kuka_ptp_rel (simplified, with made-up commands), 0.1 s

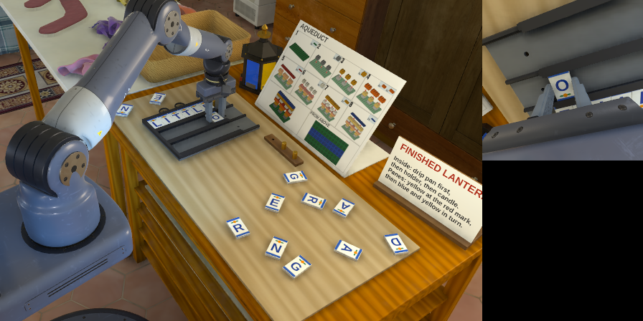R joints -18 71 47 0 62 115, 646 194 33, 0 -1 -100, -99 12 0, 34. Torso joints 539. Base. Camera -189 -713 878, 56 53 -64, 72 -69 6

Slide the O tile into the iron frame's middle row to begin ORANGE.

PTP_REL {A1 0.01, A2 -0.32, A3 0.80, A4 0.27, A5 -0.52, A6 -0.13}
GRIP(49.5)
